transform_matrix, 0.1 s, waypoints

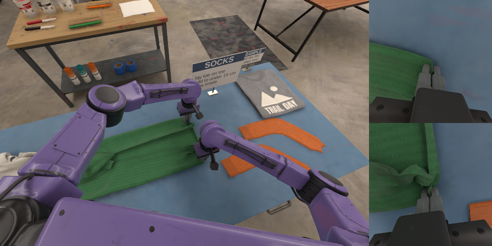R 389 -33 858, -3 5 -100, 47 -88 -6, 6. L 580 68 858, -3 5 -100, 48 -88 -6, 7. Base. Head 9 57. Camera 118 10 1543, 54 8 -84, 15 -99 0
right matrix: 0.882 0.471 -0.032 0.389 0.472 -0.880 0.052 -0.033 -0.004 -0.061 -0.998 0.858; gripper: 0.006
left matrix: 0.879 0.476 -0.032 0.580 0.477 -0.877 0.053 0.068 -0.003 -0.062 -0.998 0.858; gripper: 0.007
base: 0.000 0.000 0.000
head: 0.149 0.998

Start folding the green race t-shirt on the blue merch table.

right matrix: 0.882 0.471 -0.026 0.395 0.472 -0.880 0.048 -0.044 0.000 -0.054 -0.999 0.883; gripper: 0.007
left matrix: 0.880 0.475 -0.025 0.586 0.476 -0.878 0.049 0.060 0.001 -0.055 -0.998 0.883; gripper: 0.006
base: 0.000 0.000 -0.001
head: 0.148 0.997
